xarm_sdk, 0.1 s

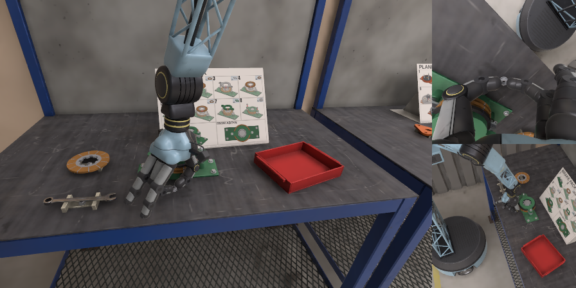R 498 -311 32, -6 9 -99, -54 83 11, 8, tips 0 -17 158, 30 106 171, 0 15 160, -30 111 168. Base. Camera -1 -283 447, 84 -24 -49, -25 -97 4
arm.set_servo_cartesian([498.2, -311.1, 31.8, 173.7, 0.0, -146.8])
arm.set_gripper_position(46)
arm.move_thumb(0.0, -16.8, 157.5)
arm.move_index(30.3, 105.7, 170.6)
arm.move_middle(0.0, 14.8, 160.2)
arm.move_ring(-30.3, 111.4, 167.9)
base.move(0.0, 0.0, 0.0)

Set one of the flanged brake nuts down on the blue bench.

arm.set_servo_cartesian([498.3, -311.3, 12.7, 174.0, 0.0, -146.9])
arm.set_gripper_position(0)
arm.move_thumb(0.0, -15.8, 156.5)
arm.move_index(30.3, 107.6, 169.7)
arm.move_middle(0.0, 11.5, 158.8)
arm.move_ring(-30.3, 114.3, 165.7)
